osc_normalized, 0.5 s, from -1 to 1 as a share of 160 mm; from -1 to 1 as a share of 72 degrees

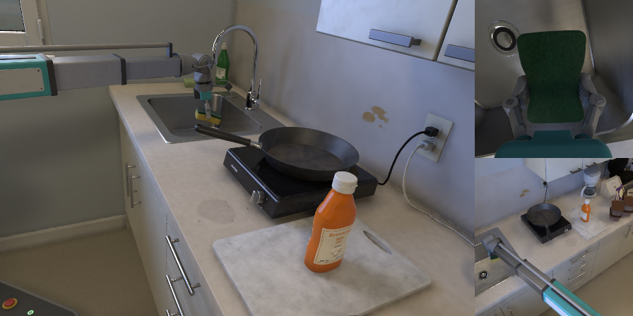R 779 -466 951, 8 -15 -98, -87 -49 0, 50. Camera -381 -942 1408, 86 25 -45, 32 -94 9

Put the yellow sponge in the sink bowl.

[0.001, 0.000, -0.305, 0.000, 0.000, 0.000, -0.39]
